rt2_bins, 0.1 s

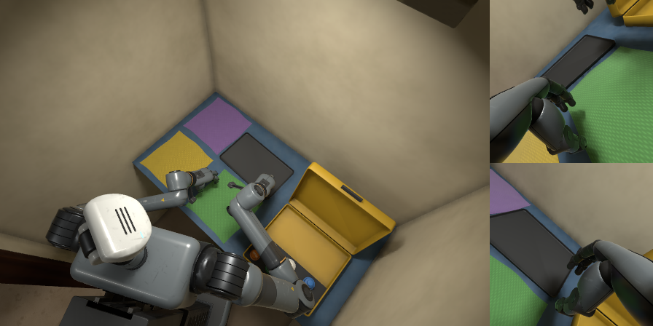R 440 -238 147, 1 1 -100, 93 -36 0, 55, tips 17 11 124, 27 82 125, 6 82 125, -13 40 67. L 422 -2 66, 0 0 -100, -82 57 0, 55, tips 17 -11 123, 27 -82 125, 6 -83 124, -13 -41 66. Camera 33 -280 1261, 41 11 -91, 26 -96 0

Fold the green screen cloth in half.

0 117 134 118 127 128 128 109 128 128 128 128 128 128 128 128 128 128 128 128 128 128 127 128 128 128 109 128 128 128 128 128 128 128 128 128 128 128 128
